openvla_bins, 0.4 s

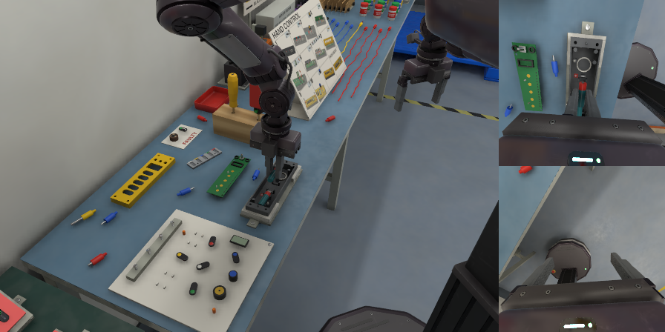R 451 -172 1092, 1 78 63, 94 -21 25, 110. L 61 14 1009, 1 78 62, 90 26 -34, 13. Base. Camera 1493, -1 -78 -63

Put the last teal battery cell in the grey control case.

128 128 128 128 128 128 255 128 136 135 128 128 128 0 128 128 128
